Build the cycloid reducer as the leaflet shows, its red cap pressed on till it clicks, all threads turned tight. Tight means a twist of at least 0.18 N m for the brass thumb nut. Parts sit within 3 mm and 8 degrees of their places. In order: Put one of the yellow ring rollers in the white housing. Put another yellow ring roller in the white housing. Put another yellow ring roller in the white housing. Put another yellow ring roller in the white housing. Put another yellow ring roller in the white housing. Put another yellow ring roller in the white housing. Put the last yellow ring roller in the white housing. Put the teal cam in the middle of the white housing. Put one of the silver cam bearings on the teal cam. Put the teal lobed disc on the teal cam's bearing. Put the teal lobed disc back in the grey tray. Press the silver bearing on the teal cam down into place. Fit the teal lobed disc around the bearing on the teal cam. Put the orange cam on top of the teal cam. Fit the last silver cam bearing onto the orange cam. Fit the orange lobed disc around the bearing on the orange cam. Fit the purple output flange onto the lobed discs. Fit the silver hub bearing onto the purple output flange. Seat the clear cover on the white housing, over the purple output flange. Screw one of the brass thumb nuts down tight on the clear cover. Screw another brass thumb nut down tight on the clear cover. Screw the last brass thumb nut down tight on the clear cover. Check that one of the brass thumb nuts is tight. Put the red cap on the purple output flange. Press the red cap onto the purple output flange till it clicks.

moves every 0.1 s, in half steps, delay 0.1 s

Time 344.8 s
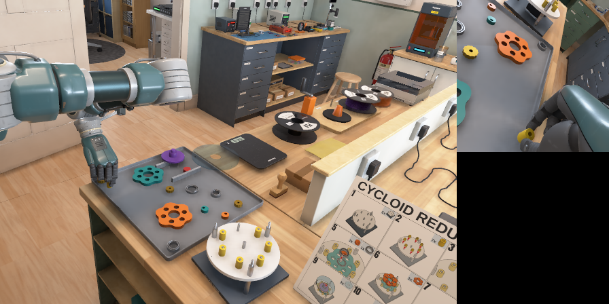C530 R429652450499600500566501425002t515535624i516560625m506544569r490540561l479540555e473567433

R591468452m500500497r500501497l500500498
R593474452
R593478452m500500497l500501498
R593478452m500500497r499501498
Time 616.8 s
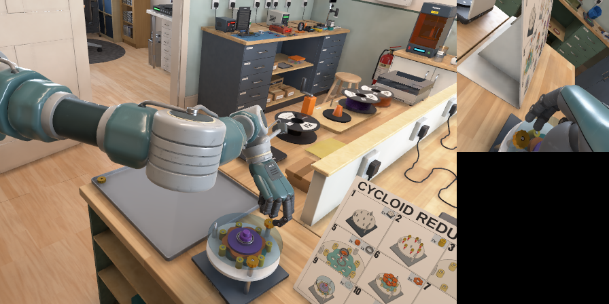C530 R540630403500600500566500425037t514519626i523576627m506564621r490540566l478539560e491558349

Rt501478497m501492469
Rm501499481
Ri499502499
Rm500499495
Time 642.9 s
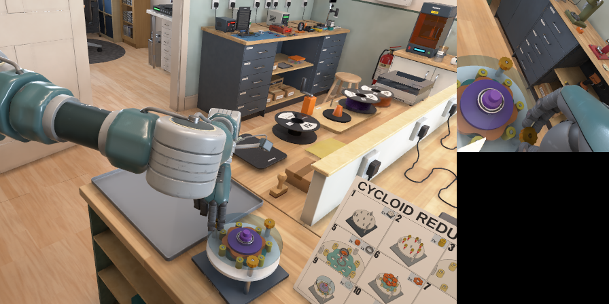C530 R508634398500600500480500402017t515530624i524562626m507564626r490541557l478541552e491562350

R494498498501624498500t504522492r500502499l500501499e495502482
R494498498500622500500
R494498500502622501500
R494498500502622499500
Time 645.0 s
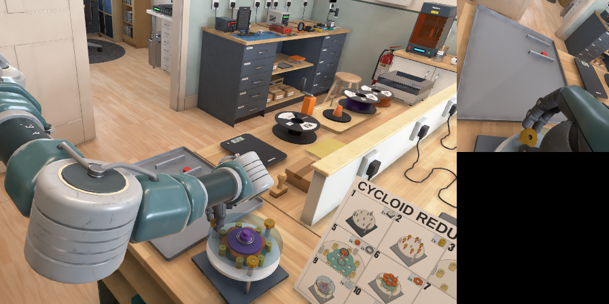C530 R508634399499600500472500596020t514527625i524561626m507563626r490543556l478542551e470561315

R496500501499444498500t501499500i500503500m500503500
R498500499498416499500t500495500i500507500m500505500r500498502l500499502e550504556
R500498500500394500500r500499504
R500498500500382500500t500498500r500497505l501498505
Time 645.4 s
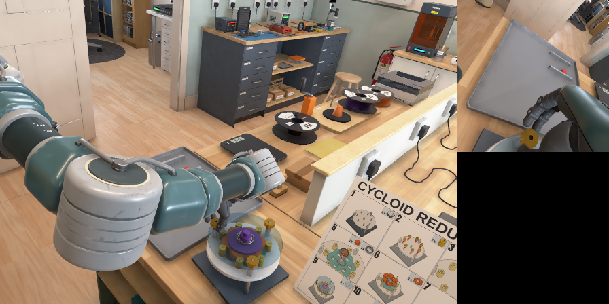C530 R507634398500600499439501579026t515525625i524566626m507567625r490543556l478542551e476562322

R498500499498378499500r500499506l501497504e556508587
R498498499498378499500l501498505
R498496499498380499500t500501500r500500504l500499504
R498498499498380501500
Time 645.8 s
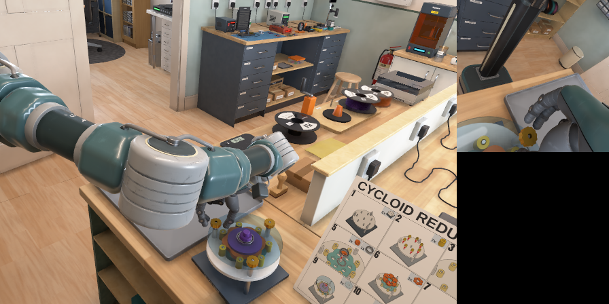C530 R508634398501600500400501507032t515523625i524570626m507570626r490540563l479539557e486563338

R498498499498378499500r500500502e523496557
R498498499498378499500
R498498499498378499500
R498500499498380499500
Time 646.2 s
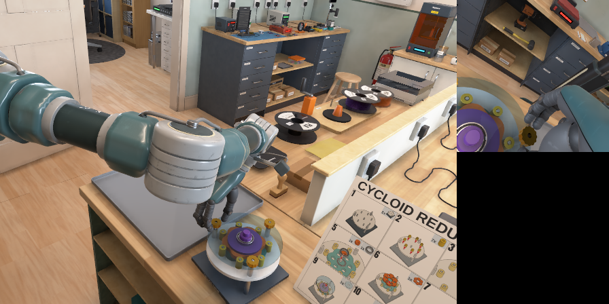C530 R508634398500600501430501429031t515523625i524570626m507570626r490540565l478539559e491562349

R498500499500380500500
R498500501500380500500
R498498501500380500500e488488463
R498498501500380500500
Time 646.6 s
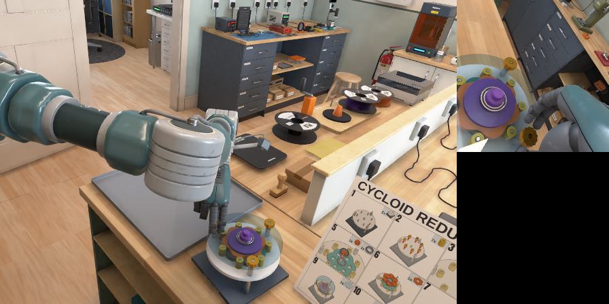C530 R508634398500600501508501400031t515523625i524570626m507570626r490540566l478539559e490562347

R496498501500380500500
R496500501500380500500
R496500501500380500500
R496500499500380500500
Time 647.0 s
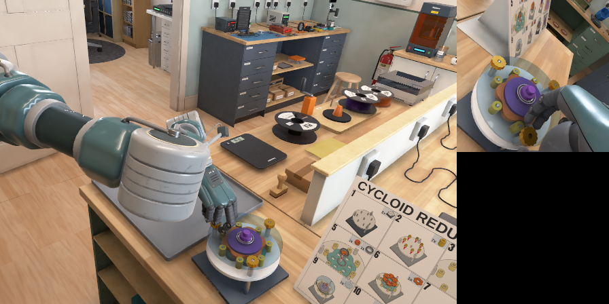C530 R508634399499600501581501441031t515523625i524570626m507570626r490540566l478539559e484561334

R496500499502384499500
R496500499502402499500
R498498499502422499500
R500498500502446501500e456504464
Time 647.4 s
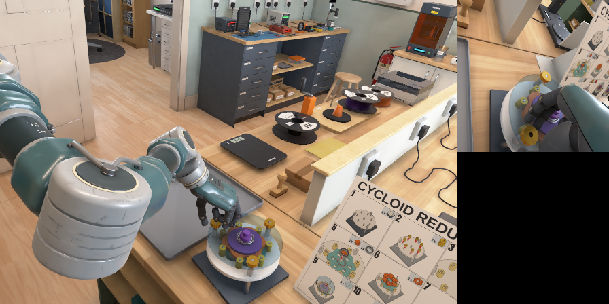C530 R508634398499600500599501517031t515523625i524570626m507570626r490540566l478539559e470561315

R500498500502468501500
R499500502501484498500
hold
R498500499500500500500
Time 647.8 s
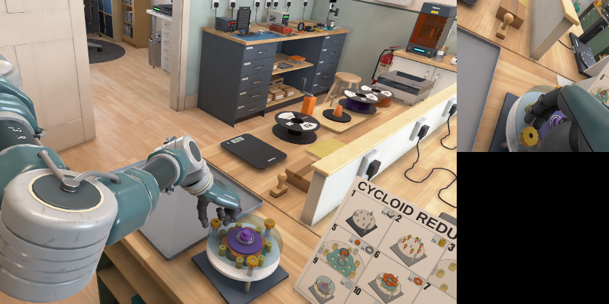C530 R508634399500600500590500543031t515523625i524570626m507570626r490540566l478539559e464562310

hold
hold
Rt500504500i500497500m500497500
R498498501500502500500t500506500i500494500m500494500
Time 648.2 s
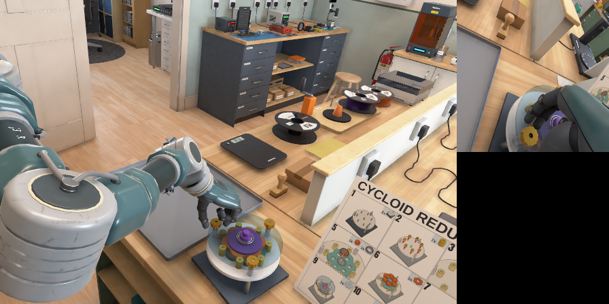C530 R508634398499600500590501544031t515524625i524570626m507570626r490540566l478539559e464562310

Rt500506500
Rt500506500i499494500m500494500
R498500501500502500500t500501500i499494500m500499500
R498500501500504500500t500500499i500496500
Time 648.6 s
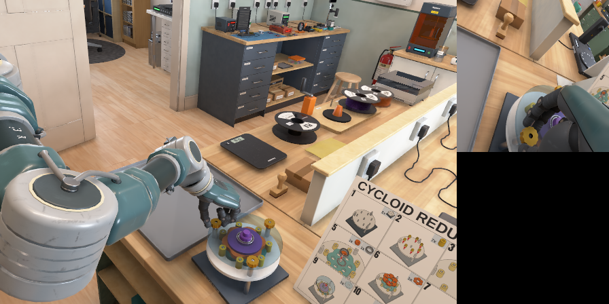C530 R508634399499600500590501543021t515528625i524564626m507565626r490540566l478539559e464562311

R498500499500516500500t501510497i499496499m499495498
R496500499500536500500t502519494i499494497m499491496r500500497l501501498
R496500499500570500500l501501497
R498498501500598500500i499493497r500500497
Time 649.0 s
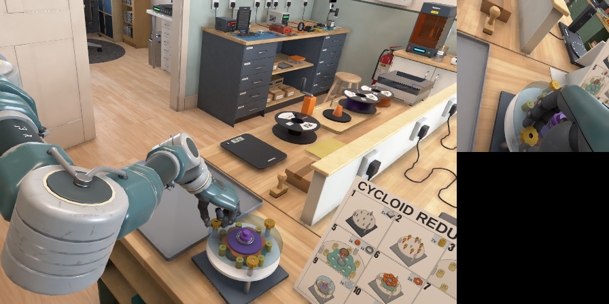C530 R508634398499600500597501526018t515530624i524563626m506564625r490540564l479539558e467562312

R499498502498616499500t501515496r500500497l501500498
R500498500498622499500t502516496i498492498m500491497r500500497l500500498e582492605
R500498500498624499500t502519494i498491497m500490496l500500498
R501496498498624499500t503521493i498490497r500500497l500500498
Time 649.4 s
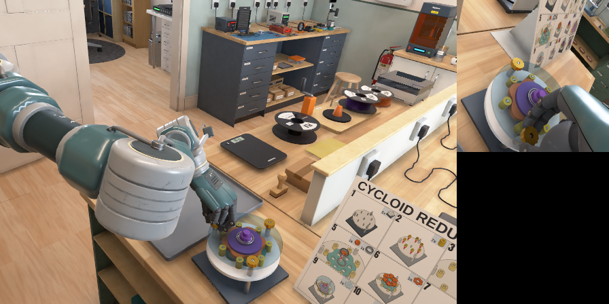C530 R508634399499600501585501447018t514530624i524562625m506564625r490540561l479540555e482561330

R499498498498624499500t504523493m500489496l500501498e539498580
R499498498500626500500r500501497l500501498
R496496499500626500500t504523492l500501498
R496498499500626500500
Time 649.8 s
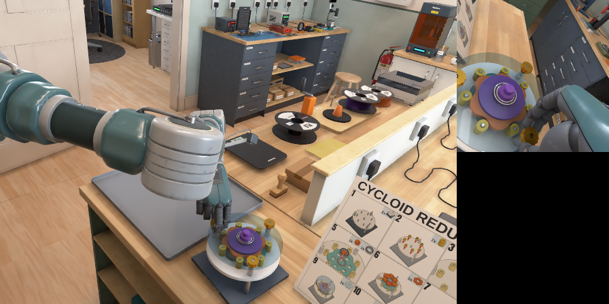C530 R508634399501600501513501401017t514530625i524562625m507564626r490541558l479541553e490560347

R496498499500624500500t504522492r499501499l500501499
R496498499500624500500
R494498498502624499500e495500482
R494498498502624499500m499488495r500502499
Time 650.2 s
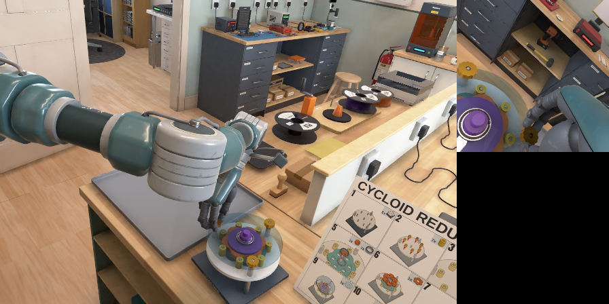C530 R508634398500600499432500427017t514531624i524562625m507564626r490542556l478542551e491563350

R494498498501624498500
R494498500500624500500
R494498500501622498500
R496498501502622499500
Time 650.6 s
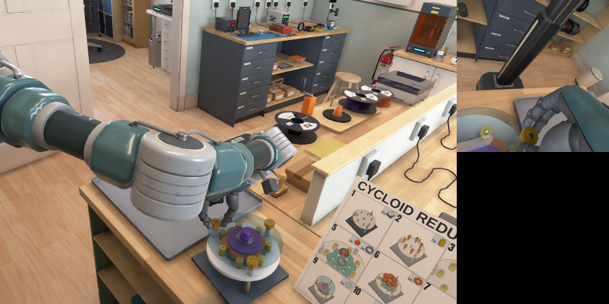C530 R508634398500600499400500506017t515530624i524562625m506563625r490543556l478542551e488563341

R495500503502624499500
R495500503501622498500
R495498503501604498500
R495498503502580499500
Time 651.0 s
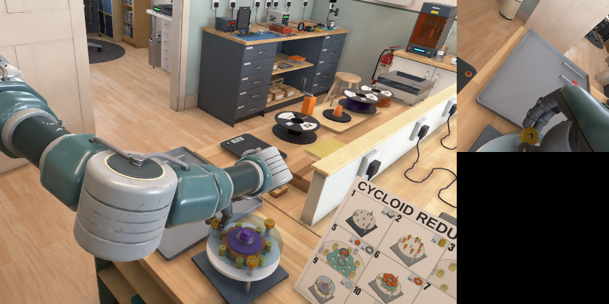C530 R508634398500600498440501580017t515530624i524562625m506563625r490543556l478542551e477562324

R495500503502554499500
R495498503501536498500
R495498503501518498500
hold
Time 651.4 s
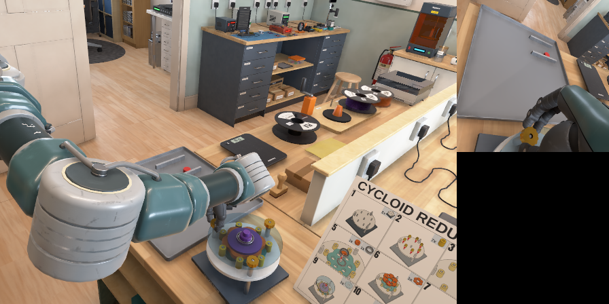C530 R508634398499600499473501596017t514530624i524561625m506563625r490543556l478542551e470561316

hold
Rt503518495i499493498m500492497
R495498503500496500500t501507498i499497499m500497499
R495498503500492500500t500499500i500501500m500501500
R498500501498486499500t500499500m500501500
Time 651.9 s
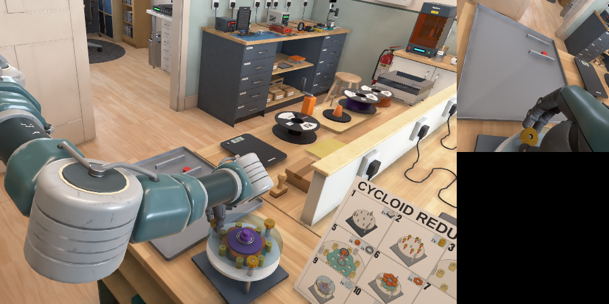C530 R508634398499600500473500596019t514528625i524561625m506563625r490543556l478542551e470560315

R498500501498468499500t500499500i500502500m500502500
R498500499500444500500t500499500i500503500m500503500
R498500499500416500500t500496500i500506500m500505500r500499501l500500501
R498500499500392500500t500496499i500506500m500505500r500498504l501498503e558506571
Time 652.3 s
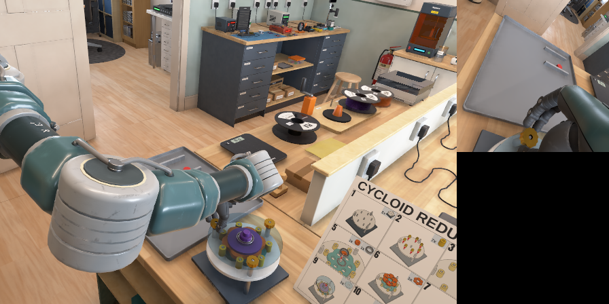C530 R508634398500600499447500585024t515526625i524564625m506566625r490543556l478542551e473561319

R498498499500380500500t500497499r500499503l500499503
R500496500500378500500t501500500r500498506l501498505
R498498499498378499500r500499504
R499498498498378499500t500501500r500500504l500500503e535500573
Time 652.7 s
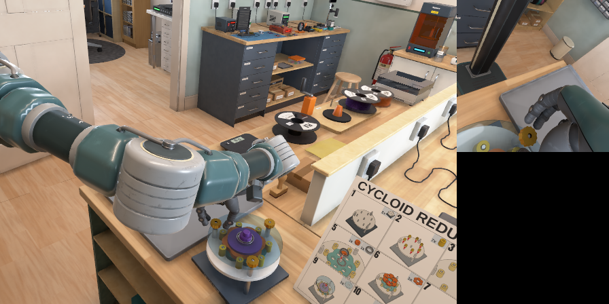C530 R508634399500600500402500518032t515523624i524569625m506570626r490541561l478540556e484563334

R499498498498378499500r500500502l500500502
R498498499498378499500r500500502l500500502
R498498499498378499500r500500502
R498496499498378499500r500500502e511492528
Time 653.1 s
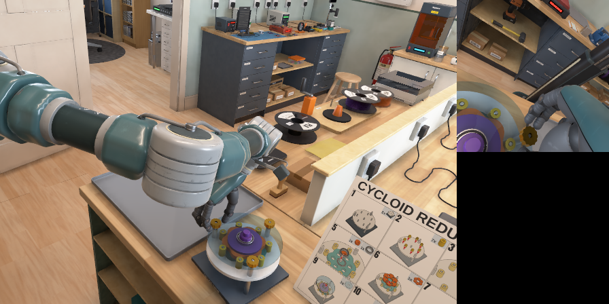C530 R508634398501600501422501437031t515524624i524570625m506570626r490541564l478539559e490563347

R498498499498380499500
R499498502498380499500r500499501
R498498499498380499500
R498498501498380499500
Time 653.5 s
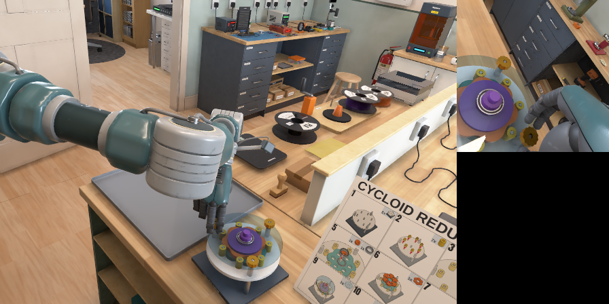C530 R508634398500600501497501400031t515524624i524570625m506570626r490540566l478539559e491562349

R496498501500380500500
R496498501500380500500
R496500499500380500500
R496500501500380500500
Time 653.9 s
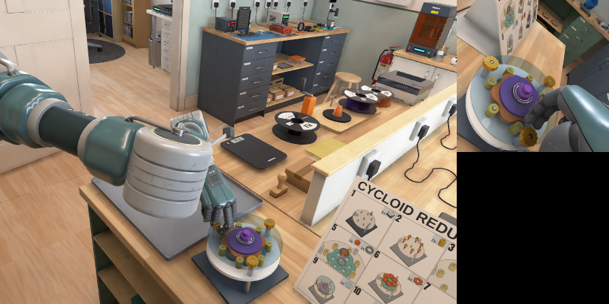C530 R508634398500600501574501433031t515524624i524570625m506570626r490540566l478539559e487561339

R496500501500380500500
R496498501500384500500
R498498499502400499500e422504419
R498498499502422499500
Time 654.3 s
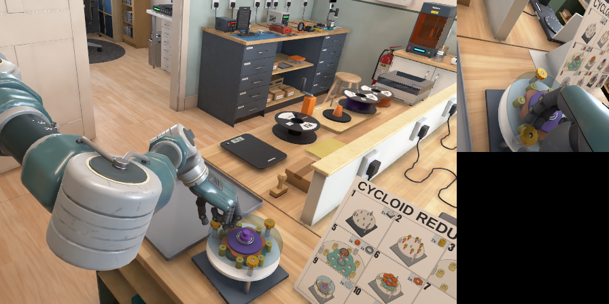C530 R508634398499600499600501509031t515524624i524570625m506570626r490540566l478539559e474561319

R500498500502448501500
R500498500502468501500
R500500500502484501500e482504489
hold
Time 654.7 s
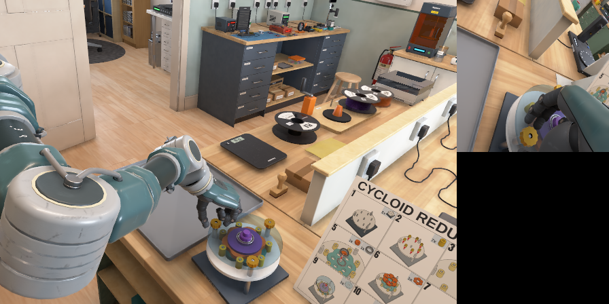C530 R508634398499600500590501543031t515524624i524570625m506570626r490540566l478539559e465561311

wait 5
R498500501
hold
hold
hold
Rt500504500i500496500m500495500
hold
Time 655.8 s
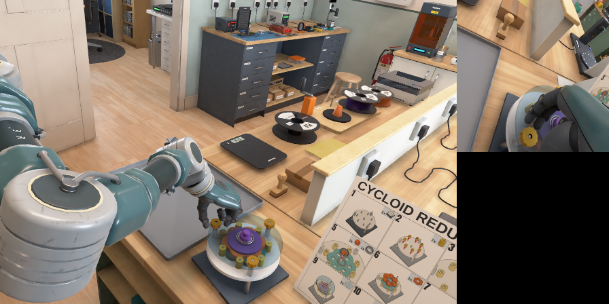C530 R508634398499600500590501543031t515524624i524570625m506570626r490540566l478539559e464562310

R496500499498502499500t500504500i500496500m500494500
Rt500504500i500496500m500494500
R498500501500502500500t500504500i500496500m500494500
R498498501500504500500t500499500i500495500m500500499
